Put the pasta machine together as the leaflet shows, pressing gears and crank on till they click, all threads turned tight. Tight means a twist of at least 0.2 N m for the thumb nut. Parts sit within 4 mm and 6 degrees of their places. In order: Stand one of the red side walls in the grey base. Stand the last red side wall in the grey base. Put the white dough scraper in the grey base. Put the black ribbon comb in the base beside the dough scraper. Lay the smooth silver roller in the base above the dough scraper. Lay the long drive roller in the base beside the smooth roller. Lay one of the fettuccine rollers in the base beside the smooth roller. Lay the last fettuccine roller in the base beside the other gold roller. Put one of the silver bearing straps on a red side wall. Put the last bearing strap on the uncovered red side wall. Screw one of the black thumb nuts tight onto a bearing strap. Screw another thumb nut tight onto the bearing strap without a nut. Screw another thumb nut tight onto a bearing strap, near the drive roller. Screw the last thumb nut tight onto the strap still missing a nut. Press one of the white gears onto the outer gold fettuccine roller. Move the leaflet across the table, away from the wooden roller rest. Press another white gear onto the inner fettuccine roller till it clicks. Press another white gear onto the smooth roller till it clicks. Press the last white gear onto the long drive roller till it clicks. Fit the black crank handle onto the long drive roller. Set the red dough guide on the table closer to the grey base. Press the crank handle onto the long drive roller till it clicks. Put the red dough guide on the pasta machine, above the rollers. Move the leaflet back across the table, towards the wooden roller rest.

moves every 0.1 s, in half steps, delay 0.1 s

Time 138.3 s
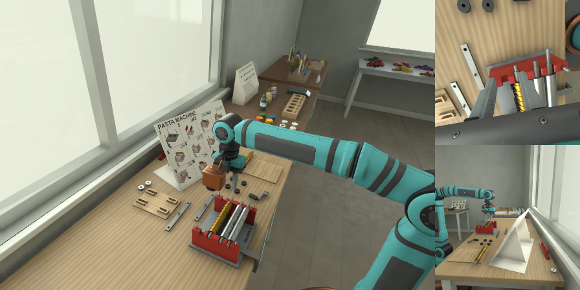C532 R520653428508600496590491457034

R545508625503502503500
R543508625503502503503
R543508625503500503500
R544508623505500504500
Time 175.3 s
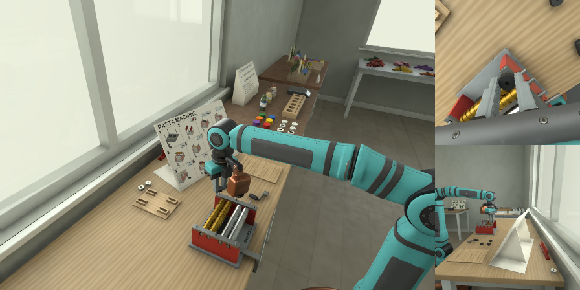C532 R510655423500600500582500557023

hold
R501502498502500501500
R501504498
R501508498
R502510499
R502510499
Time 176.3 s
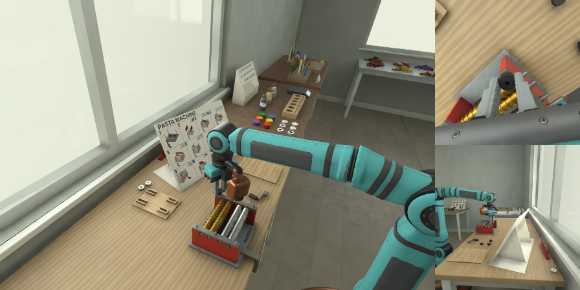C532 R510658423500600501582499557023

hold
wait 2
R504500501499500502500
R503500503
hold
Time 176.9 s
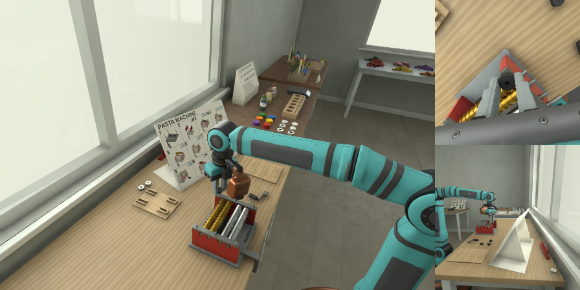C532 R510657423500600500582500557023

R499500502
R498500499
R499500498
hold
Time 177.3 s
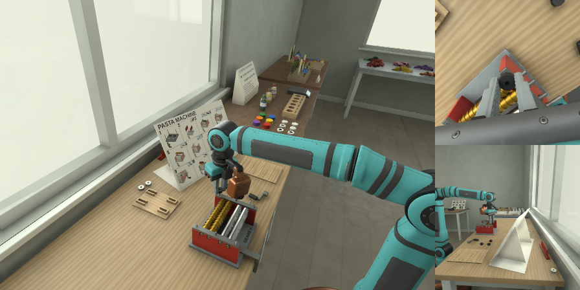C532 R510657423500600500582500557023

R501500496
hold
R505498497
R504498499
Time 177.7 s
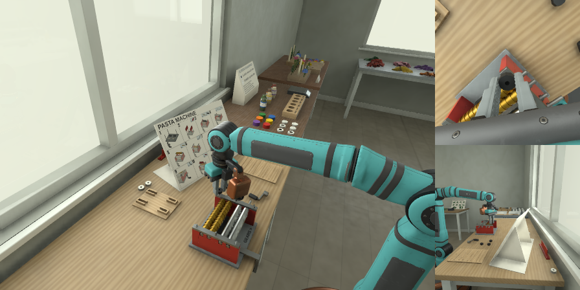C532 R510658423499600500582500557023

R504498501
R501498502
R501498502
R500498500
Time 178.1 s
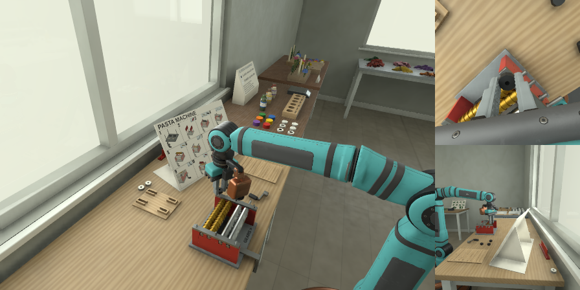C532 R510658423499600500582501557023

hold
R501500498
hold
hold
hold
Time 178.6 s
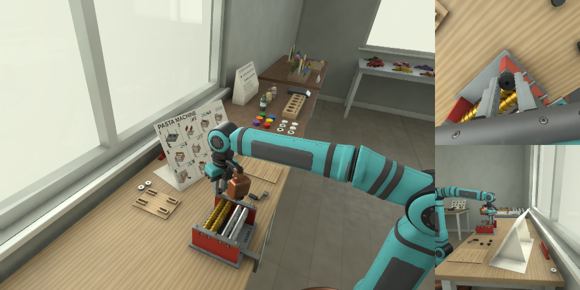C532 R510658423499600500582500557023

hold
R501500498
R501502498
R502506499
R502508499
R502510501
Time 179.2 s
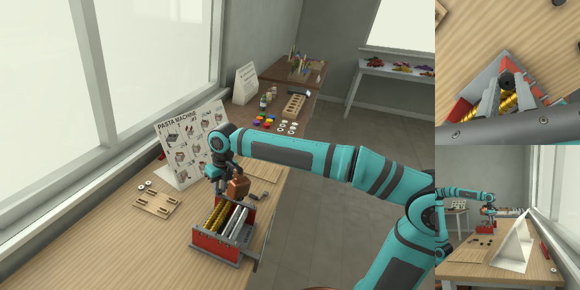C532 R510659423500600500582500557023

R500510500
R502498499
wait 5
R500498500500544500500
R500498500500590500500
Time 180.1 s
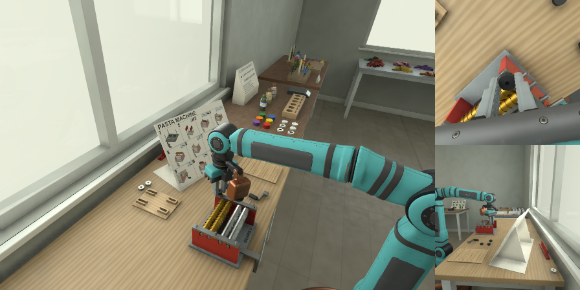C532 R510659423499600500582500557023

R500498500499624502500
R502498501499630502500
R502498501499632502500
R502498501499632502500
